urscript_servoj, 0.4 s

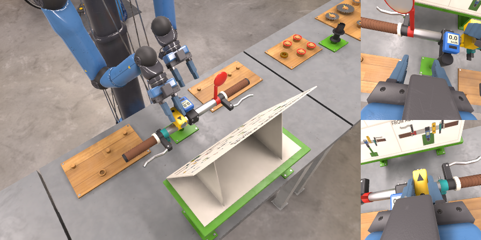R joints -25 9 125 -18 -91 18, 552 -68 228, 71 0 -70, -1 -100 0, 33. L joints -36 -6 142 -24 -97 23, 434 74 223, 70 0 -71, 0 -100 -1, 58. Torso joints 759. Base. Camera 1066 -377 973, -52 32 -79, 60 80 -6
servoj([-0.4410, 0.1571, 2.1806, -0.3132, -1.5947, 0.3210]) # right
rq_move(165) # right
servoj([-0.6204, -0.1074, 2.4832, -0.4257, -1.6896, 0.4092]) # left
rq_move(98) # left
set_torso([0.759])
set_base([0.000, 0.000, 0.0000])

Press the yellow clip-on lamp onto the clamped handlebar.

servoj([-0.4450, 0.1698, 2.1882, -0.3131, -1.6289, 0.3158]) # right
rq_move(255) # right
servoj([-0.6205, -0.1064, 2.4883, -0.4260, -1.6946, 0.4069]) # left
set_torso([0.758])
set_base([0.000, 0.000, -0.0001])
